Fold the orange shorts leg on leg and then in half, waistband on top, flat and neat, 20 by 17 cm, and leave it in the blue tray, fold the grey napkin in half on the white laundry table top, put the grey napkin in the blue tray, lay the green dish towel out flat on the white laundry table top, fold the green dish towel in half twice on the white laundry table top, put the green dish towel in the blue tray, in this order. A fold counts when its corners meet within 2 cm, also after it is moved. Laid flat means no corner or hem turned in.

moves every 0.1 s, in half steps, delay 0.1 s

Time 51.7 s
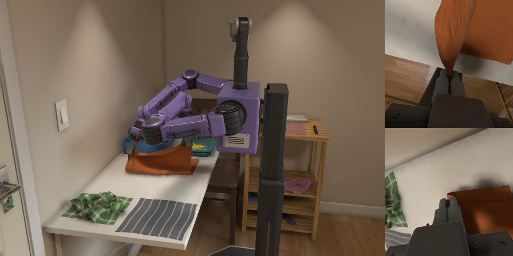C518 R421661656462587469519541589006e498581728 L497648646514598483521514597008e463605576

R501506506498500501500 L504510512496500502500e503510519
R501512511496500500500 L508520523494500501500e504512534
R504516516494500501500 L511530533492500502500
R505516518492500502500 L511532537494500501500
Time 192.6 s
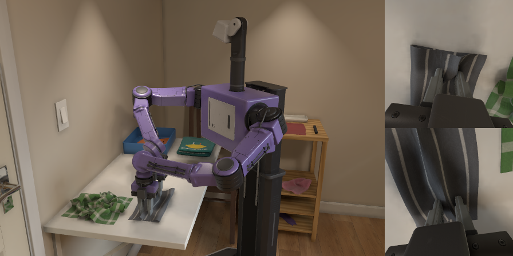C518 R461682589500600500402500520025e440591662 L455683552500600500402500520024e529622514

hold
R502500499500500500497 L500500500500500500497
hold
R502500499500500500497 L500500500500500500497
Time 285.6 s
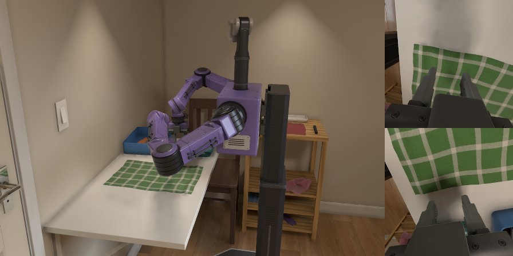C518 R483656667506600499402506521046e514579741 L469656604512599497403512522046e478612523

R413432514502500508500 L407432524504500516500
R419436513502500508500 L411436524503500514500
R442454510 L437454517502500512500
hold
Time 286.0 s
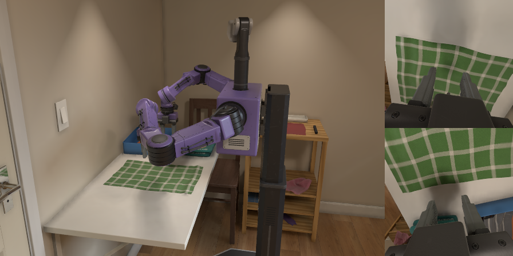C518 R468644670501600500402501521046e513575739 L453645608503600499402503522046e473605529

hold
hold
L500500500
R500504500 L500504500
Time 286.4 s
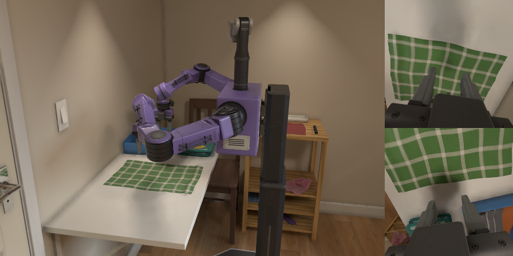C518 R464641670500600501402500521046e512573738 L449642609500600499402500522046e472603530

R498526501 L499524498e505522497
R498550501 L499548498e509534495
R498570501 L501568497e511538494
R496576502 L499574498
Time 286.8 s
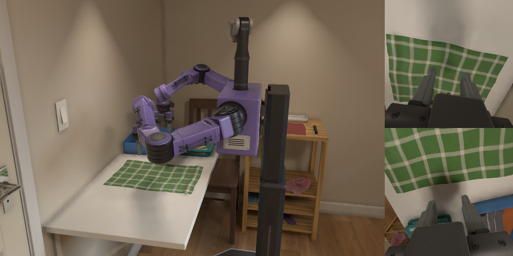C518 R464644670500600501402500521046e512575738 L449645609500600500402500522046e472606530

R496576502 L501574497
R499574503e487542498 L499572498
R499574503 L501574497
R499576503 L501574497502500499500
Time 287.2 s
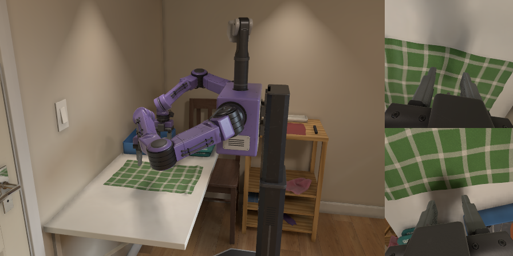C518 R464657671500600501402500521046e510581737 L449658608500600499402500522046e474611529

R497576504 L502574499e514536497
R496576502 L499574498e515538499
R498574501 L501574497e514538501
R498570501 L501568497501500502500
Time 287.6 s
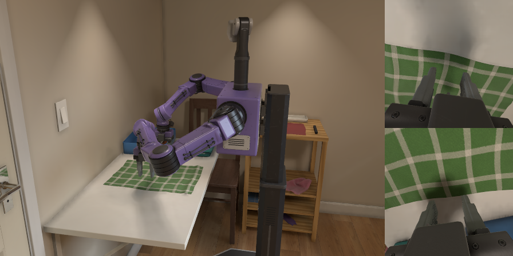C518 R463670671500600501402500521046e508588737 L449670608501600500402501522046e476617529

R500550500 L502548499
L500524500
hold
hold
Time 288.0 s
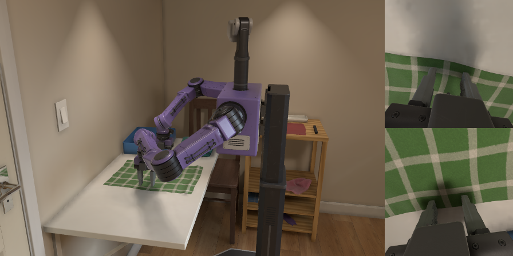C518 R463680671500600501402500521046e506593735 L449680608500600500402500522046e478621529

hold
R500506500 L500506500
R500512500 L500512500
R501516502 L500516500
R501516502 L498518501
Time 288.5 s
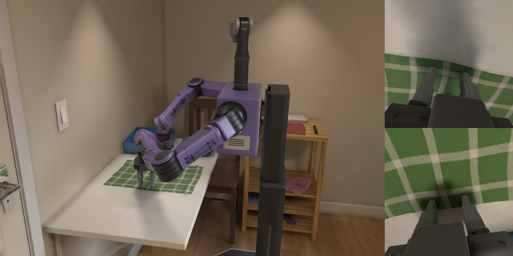C518 R463680671500600501402500521046e506594735 L449680608500600500402500522046e478621529

R500516500 L498518501
R500516500 L498516501
R500512500 L500510500
R500510500500500500495 L500508500500500500495
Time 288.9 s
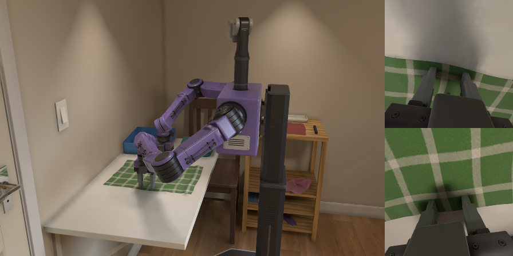C518 R463683671500600501402500521046e506595735 L448683608500600500402500522046e478622529

Re500510500
hold
hold
R498510501500500500496 L498508501500500500496
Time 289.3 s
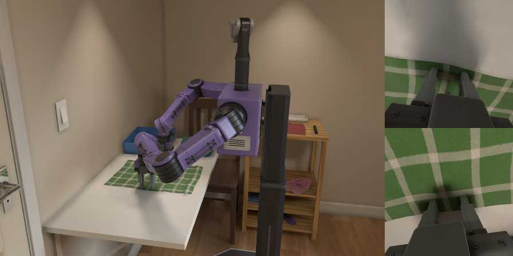C518 R463683671500600501402500521041e506595735 L449683608500600500402500522041e478623530

hold
R498510501500500500495 L498508501500500500496
hold
R498510501500502500496 L497508499502500499495
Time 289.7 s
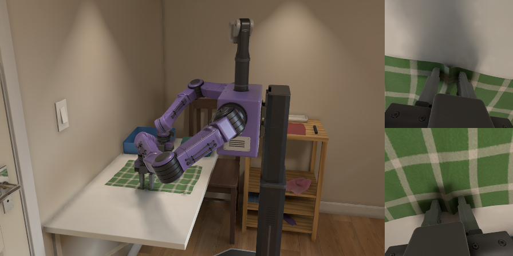C518 R463683671500600501402500521033e506595735 L449683608500600500402500522034e478623530

hold
R498510501500500500495 L497508499500500500496
L497508499500500500500
R496510502500500500496 L497508499500500500495
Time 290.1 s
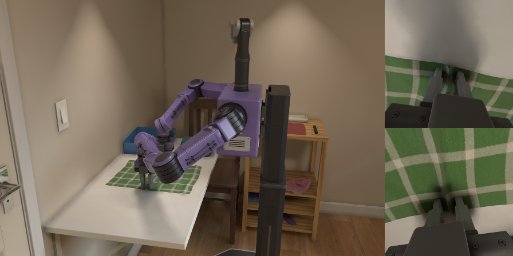C518 R463683671500600501402500522025e506595735 L449683608500600500402500522026e478623529

hold
R498510501500500500495 L497508499500500500496
hold
R498510501500500500496 L498508501500500500496
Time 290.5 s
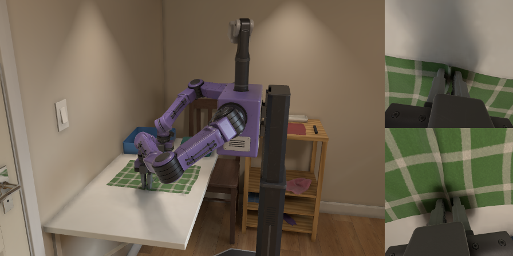C518 R463683671500600501402500521017e506595735 L449683608500600500402500522017e478623529

hold
R498510501500500500493 L498508501500500500493
R498510501500500500493 L497508499500500500493
hold
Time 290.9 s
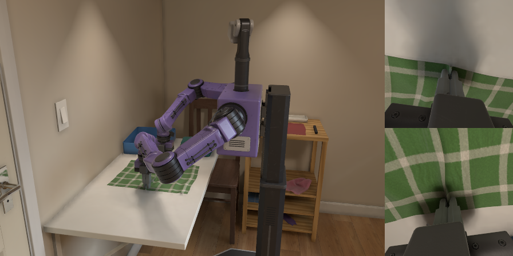C518 R463683671500600501402500521005e506595735 L449683608500600500402500522004e478623529

L497508499502500499495
hold
hold
hold
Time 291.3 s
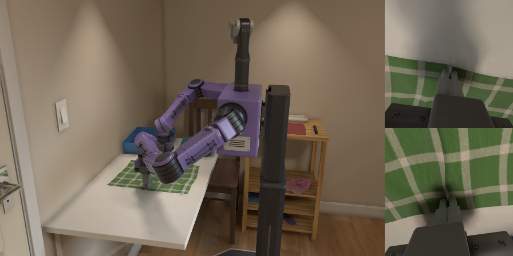C518 R463683671499600501402499521005e506595735 L449683608500600501402500521003e478623529

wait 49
R496502502 L496500500
R495492503 L496490500
R492484502 L496482500
R490474503500498500495 L494474501500498500500
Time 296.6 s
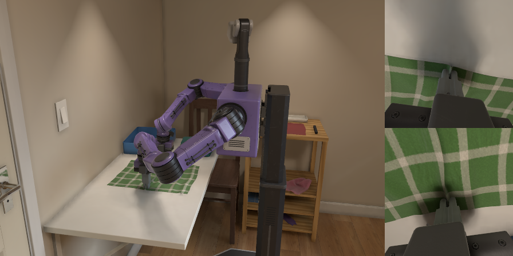C518 R463683671500600501402500521003e506595735 L448683608500600501402500521003e478623529

R479462502501498502500 L480462501499498503500
R463452503502500504500 L463452503
R450444504501500506500e494482492 L451444505500500504500
R445442507501500506500 L445442507500500504500e481474512
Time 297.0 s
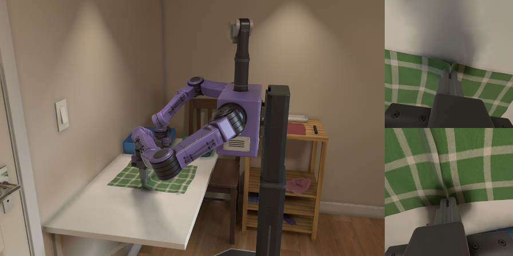C518 R459676672499600501402498521003e506592735 L444676608499600501402499521003e477620530

R445442507501500506500 L445442507501500506500e482478514
R446444508501500506500 L446442506501500506500
R445440507501500506500 L446440504501500506500
R444440505501500506500 L446440504501500506500
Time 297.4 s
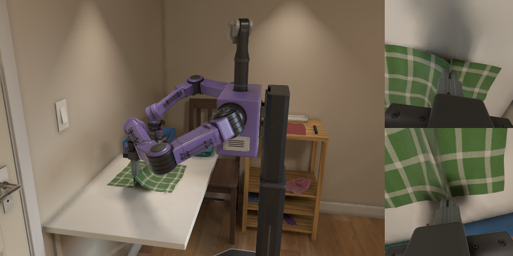C518 R449666673495600502402495521003e505589733 L435666609496600501402496521003e473616532

R446442504501500506500 L446442504501500506500
R446442506501500506500 L444442505502500508500
R446442506501500506500 L444442505
R445442507502500508500 L445442507501500506500
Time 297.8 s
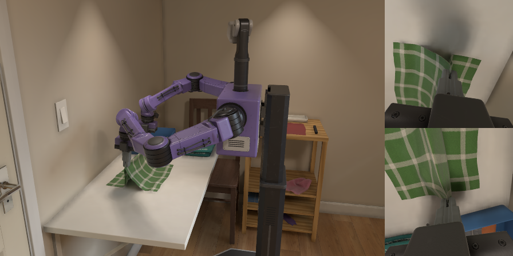C518 R440656674492600502402492521003e503585730 L425656610492600502403492521003e470610535

R444442505 L446442506501500506500
R444442505501500506500 L446442506502500508500
R446442506501500506500e488486477 L446442504
R448442505502500508500e488490477 L446442504501500506500
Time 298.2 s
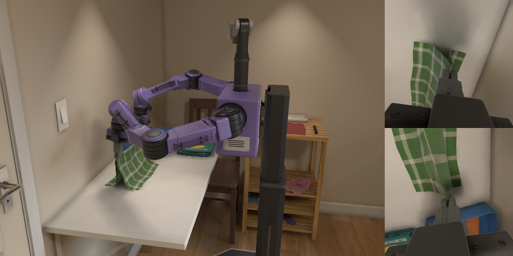C518 R430646675489599503403489520003e501581726 L416646611489599503403488521003e467605539

R455450505 L454450504501500506500
R462460504 L463460503
R468468503502500504500 L470468502500500504500
R471470501502500504500 L471470501502500504500
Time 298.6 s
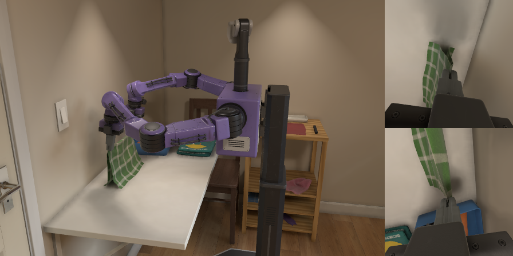C518 R423638676486599503403486520003e499579722 L409638612486599503403486521003e465600543

R474472502500500504500 L472472503502500504500
R474472502500500504500 L472472503502500504500e492488520
R472470503 L472472503500500504500e494490519
R472472503502500504500 L474472502
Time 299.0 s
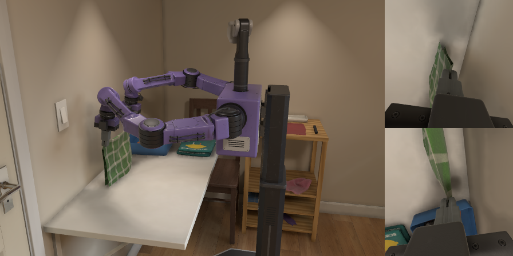C518 R418633676484599504403484520003e498577719 L404633612485599504403484521003e464597546

R481480503 L482480500
hold
hold
L500498500
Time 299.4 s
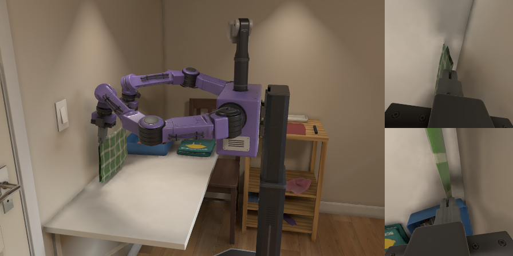C518 R415630676483598505404483520003e497576717 L401630612483599504404483520003e463595548

R500500500
hold
hold
hold
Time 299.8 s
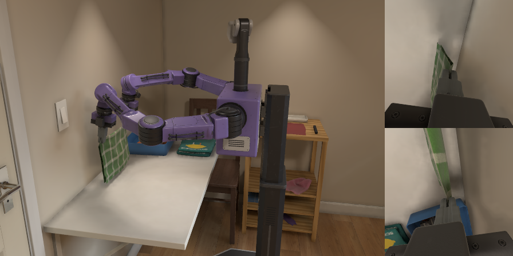C518 R415630676483598505404482520003e497576717 L401630612483599504404483521003e463595548

hold
hold
hold
hold
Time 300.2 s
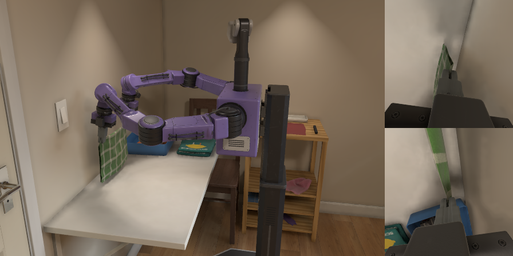C518 R415630676483598505404482520003e497576717 L401630612483599504404483521003e463595548

hold
hold
hold
hold
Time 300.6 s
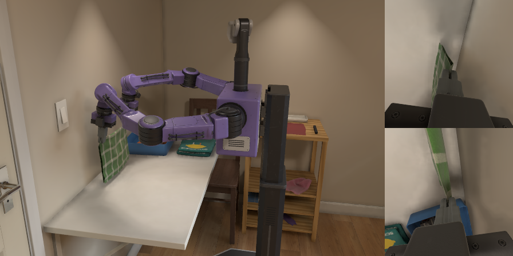C518 R415630676483598505404482520003e497576717 L401630612483599504404483521003e463595548

hold
hold
hold
hold
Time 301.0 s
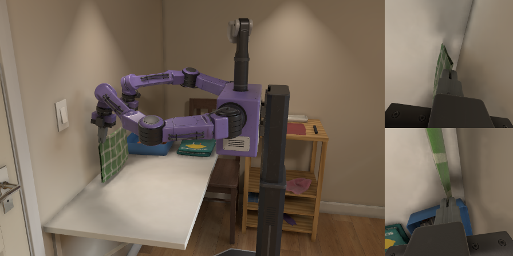C518 R415630676483598505404482520003e497576717 L401630612483599504404483520003e463595548

hold
hold
hold
hold
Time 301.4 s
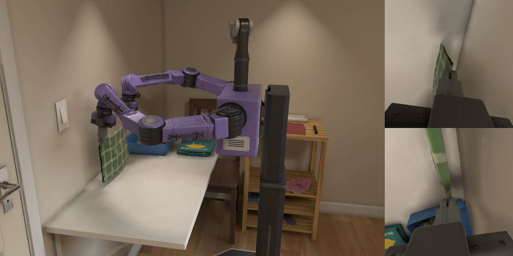C518 R415630676483598505404482520003e497576717 L401630612483599504404483520003e463595548

hold
R512516498500500504500 L512516498500500504500
R526532493502500508500 L525532496502500508500
R537544492501500511500e521512543 L537544492504500512500
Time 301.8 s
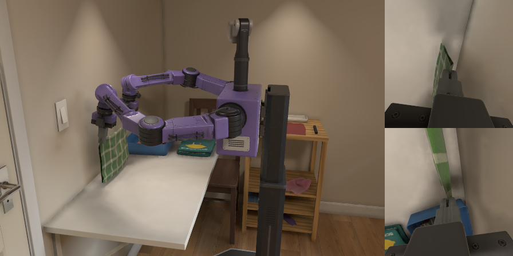C518 R416631676482598505404481520003e497576717 L401631612482598504404482521003e464596548

R540546490502500512500e520514542 L538546491504500512500
R543546491503500514500 L542548489503500514500
R545546490505500518500 L545548490503500519500
R547546491504500520500 L549546490505500522500
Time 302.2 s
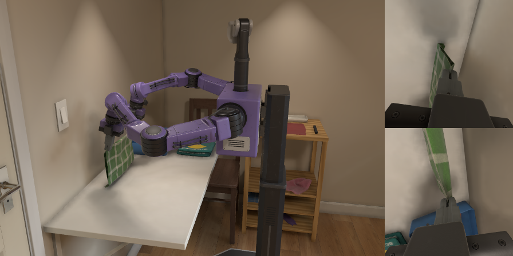C518 R422639675474596506406474520003e500578724 L408639611475597506406474520003e467602540

R551546489505500522500 L551546489505500522500
R553546488505500522500e521510532 L553546488505500522500
R554550487505500522500e516516526 L553550488505500522500
R555552489505500522500 L554552487505500522500
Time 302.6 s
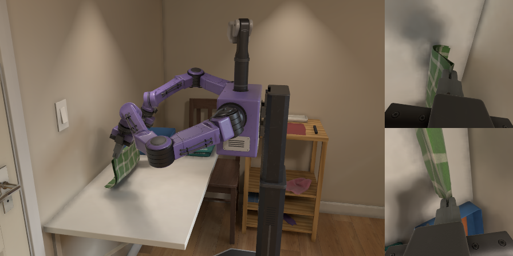C518 R431647673462592509410461519003e504579730 L417647609462592509410461519003e472608530

R555552489505500522500 L555552489505500522500e544534454
R557550488505500522500 L557550488505500522500
R556550486505500522500 L557550488505500522500
R554550487506500524500 L554550487505500522500
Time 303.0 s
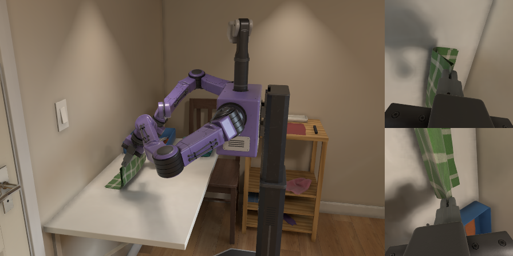C518 R440656671450586512416449518003e506581734 L426656607450586511416449518003e480614522

R554552487506500524500e495530503 L554552487505500522500
R555552489506500524500 L554552487505500522500
R557552488505500522500 L557552488506500524500
R557550488505500522500 L557552488506500524500
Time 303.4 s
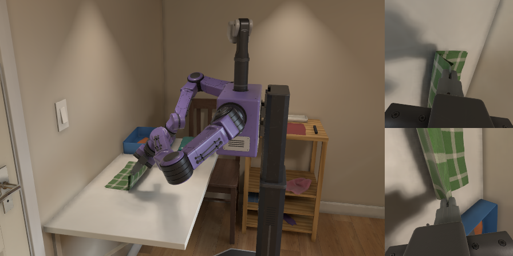C518 R450665669439578514424437516003e506586734 L435665604439578514424437516003e487617516

R554548487505500522500 L555550489505500522500
R548544488504500520500e484550483 L549544490503500519500e523512488
R542538489504500516500 L543536491504500516500e529520487
R537534492503500514500 L537532492503500514500
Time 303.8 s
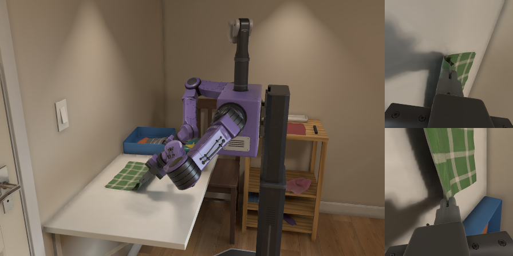C518 R458672667430570516432428514003e503593731 L443672603430570516431429514003e493620512

R537532492502500512500 L537532492504500512500
R537532492502500512500 L535530493502500512500
R535528493503500510500 L535530493503500510500
R523520497502500508500 L524520494502500508500
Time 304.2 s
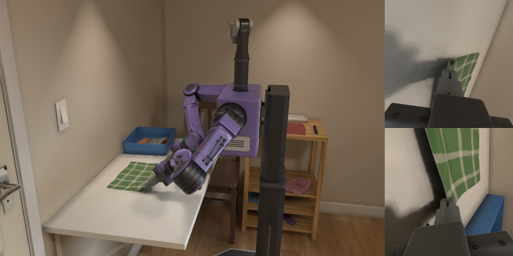C518 R465678665425563517438423513003e501600728 L451678601425564517438423513003e497623510

R512510498
hold
hold
hold
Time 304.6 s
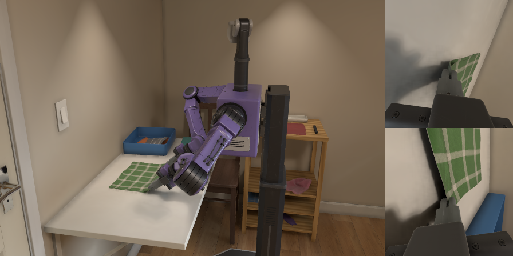C518 R467680665423561518440421512003e501604727 L453680601423562518440421512003e498624510

L500500500
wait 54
R498498501500500500510 L498498501500500500510
R496496502500500500512 L496496500498500501512
R494494501 L494494501
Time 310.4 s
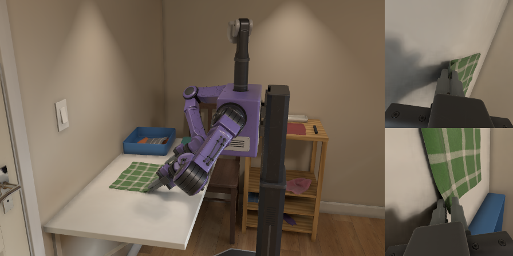C518 R467680665423561518440421512014e501604727 L453680601423562518440421512015e498624510

R496494500 L496494500
R502494499498502496500 L503494501498502496500
R512494498498502492500 L512494498498502492500
R519496497497500490500 L520494496499500489500
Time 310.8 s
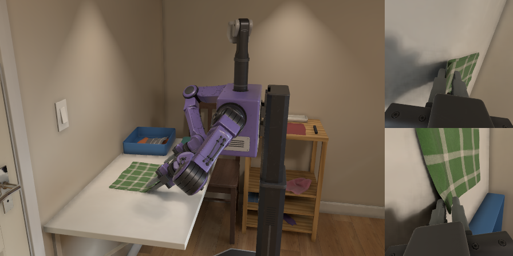C518 R467679665424562518439422513015e501603727 L452679601424562517439422513015e498623510

R522496495496500488504 L522496495498500488504
R520494494496500484500 L520496496495500482500
R518492495495500478500 L519494497494500476500
R516490496495500473500e510474519 L516492496493500474500
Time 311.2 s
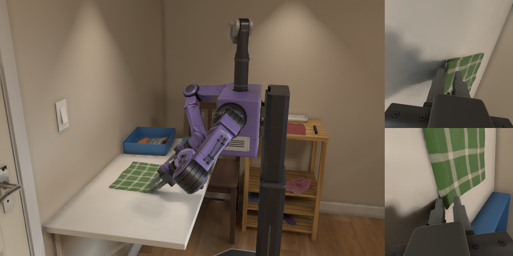C518 R470678664429568516433427515019e501601728 L456678600429569516433427515019e498622509

R516490496493500470507e515476524 L514490497493500470507
R509480500493500465500 L508480498493500465500
R503470501492500459505 L502470499490500460505
R496462502490500455500 L497462499490498455500e471482513
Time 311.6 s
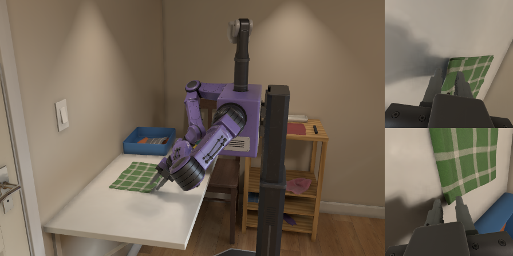C518 R472676664443581514421441517031e503597731 L458676599443581513421442517031e496619509

R496458500488502456500 L495458503490502455500
R495460494486514465500 L482460514488512464500
R493462488487526475505 L467464524487526475505
R493468486486536482500 L455468530486536482500
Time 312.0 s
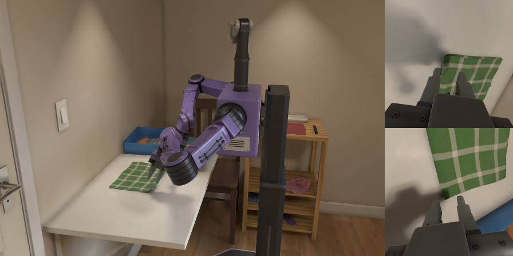C518 R472669663464593509410463524036e507589735 L456669600464593509410463524036e491616512

R492470484488538486503 L451468531488540486500
R492468484486540487500e493484486 L449468531488540486500
R492468484486540487500e493482486 L451468532488540486505
R492468484486540487500e494486489 L450468533486540487500
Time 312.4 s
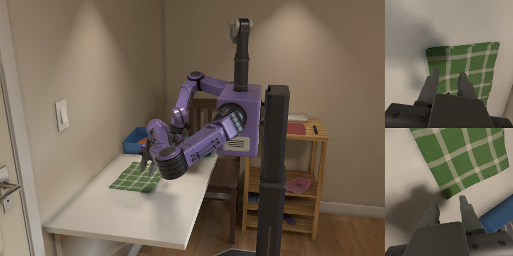C518 R470664661474596509415473546039e505584733 L448664606474596509415473546041e483614519

R492468484488540486505e493480486 L450468533486540487503
R492468484488540486500e493484488 L449468531486540487500
R492468484488540486500 L451466531489540488500
R491468482486540487500 L451466531489540488500
